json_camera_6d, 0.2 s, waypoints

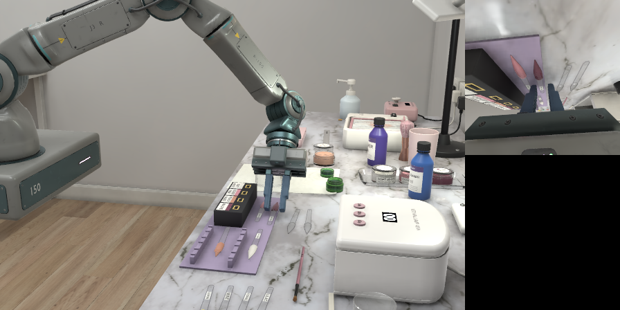R 87 102 1127, -14 91 -39, 98 6 -21, 20. Base. Camera 440, -1 -96 -28
{"arm": {"position": [0.087, 0.102, 1.127], "rotation": [0.171, 0.415, 0.894, 0.975, 0.057, -0.213], "gripper": 0.020}, "base": [0.000, 0.000, 0.000]}

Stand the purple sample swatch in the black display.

{"arm": {"position": [0.087, 0.106, 1.129], "rotation": [0.171, 0.414, 0.894, 0.975, 0.056, -0.213], "gripper": 0.020}, "base": [0.000, 0.000, 0.000]}
